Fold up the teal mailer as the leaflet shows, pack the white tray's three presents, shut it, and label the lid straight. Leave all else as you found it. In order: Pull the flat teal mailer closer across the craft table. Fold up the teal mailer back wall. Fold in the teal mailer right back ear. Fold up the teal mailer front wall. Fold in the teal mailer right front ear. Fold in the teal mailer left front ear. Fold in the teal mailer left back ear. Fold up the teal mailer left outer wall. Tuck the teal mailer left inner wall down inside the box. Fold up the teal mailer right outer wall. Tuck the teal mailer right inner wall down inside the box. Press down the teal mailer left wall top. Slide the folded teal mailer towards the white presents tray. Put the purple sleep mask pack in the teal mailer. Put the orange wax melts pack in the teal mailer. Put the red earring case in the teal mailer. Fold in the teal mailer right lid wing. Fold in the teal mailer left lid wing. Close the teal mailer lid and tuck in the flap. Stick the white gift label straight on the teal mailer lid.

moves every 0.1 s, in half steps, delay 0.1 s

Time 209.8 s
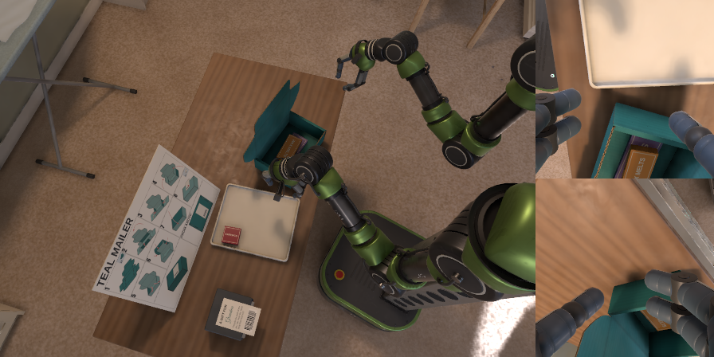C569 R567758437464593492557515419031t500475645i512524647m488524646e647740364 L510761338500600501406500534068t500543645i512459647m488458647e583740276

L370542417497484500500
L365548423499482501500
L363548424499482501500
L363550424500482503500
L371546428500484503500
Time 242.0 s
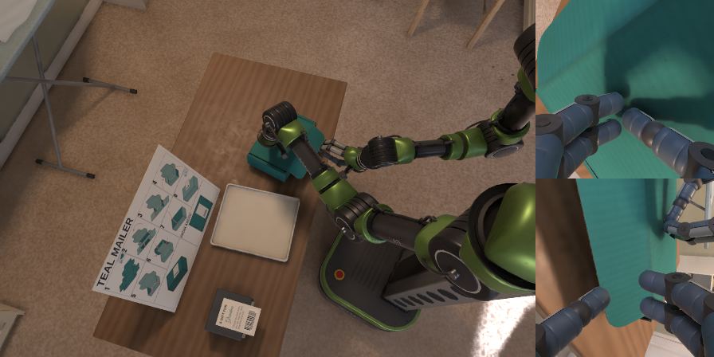C569 R550779380428550549459413528026t500478646i512521646m488521646e669737369 L516777392536587533417546469000t500508644i512491647m488491647e561728309

R532492483 L478462512500498500500t500514505
R533492481501500501500 L450448528503496506500t500513504
R529494486506498511500 L428442540506496508500t500507502
R521498492514496523500 L417448546506494511500t500499500
R517500499519494533500 L412470550506494511500t500492498
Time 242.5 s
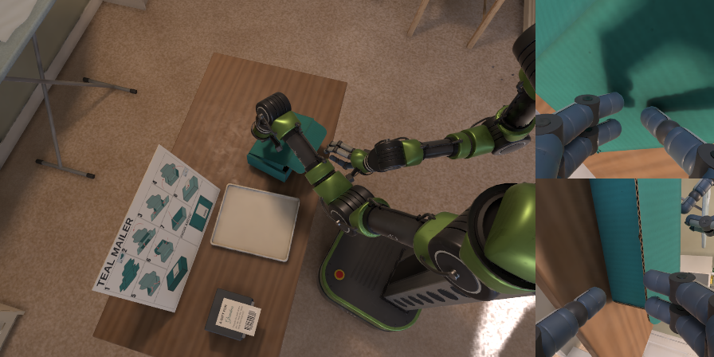C569 R556778378426545550462411525029t500477646i512523646m488523646e675735373 L507769397533588535416544468014t500521649i512491647m488491647e555724314

R514500502523494537500 L412494550506494511500t500490497
R514498502523494540500 L414524547506494511500t500492497
R513498501525494541500 L421548542506494511500
R511500499525494541500 L443572530506494511500
R511500499525494541500 L468586514508494510500
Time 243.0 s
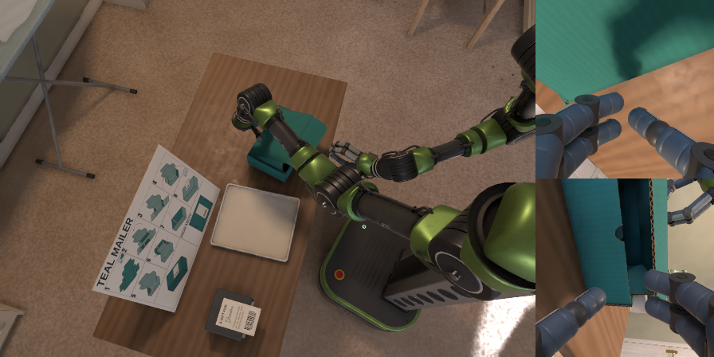C569 R558777379416517552486401509029t500477646i512523646m488523646e682731379 L491774406526588539415540466003t500511646i512491647m488491647e546714323

R511500499525494541500 L500572497503496503500
R513500501523492537500 L522546485498496496500
R510500498518494527500 L539522478494498489500
L545512474492498485500
L547508472491500483500
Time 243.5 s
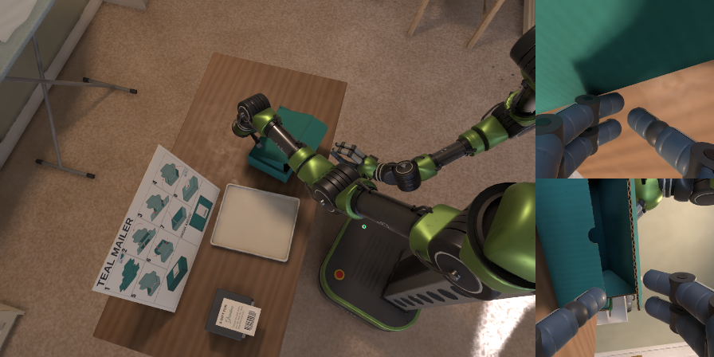C569 R559776379414491549508400495029t500477646i512523646m488523646e682731383 L494783405527588539417542464003t500511646i512491647m488491647e547715322

L543506474491500483500
L533504481
hold
Li500500499
hold
